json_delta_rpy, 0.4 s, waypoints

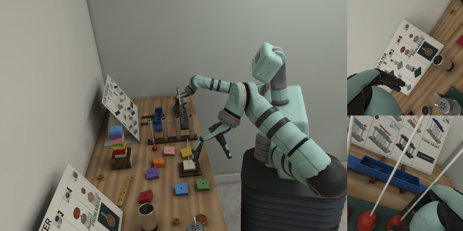R 594 -428 927, 3 27 -96, 100 -6 1, 8, tips 14 25 104, 13 54 105, 6 38 52. L 247 419 1222, -9 20 -98, -93 -37 1, 81, tips 13 10 103, 18 -89 104, 3 -90 105. Base. Camera 120 1108 1748, 28 -83 -47, -96 -28 -9

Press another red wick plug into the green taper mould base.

{"right": {"position": {"x": -0.1, "y": -0.1, "z": -10.0}, "rotation": {"roll": -0.1, "pitch": 0.0, "yaw": 0.0}, "grip": 0.00, "thumb": {"thumb_x": 0.8, "thumb_y": 10.1, "thumb_z": -2.9}, "index": {"index_x": 1.7, "index_y": -10.6, "index_z": -3.1}, "middle": {"middle_x": 0.0, "middle_y": 0.1, "middle_z": 0.0}}, "left": {"position": {"x": 0.1, "y": 0.1, "z": 0.1}}}
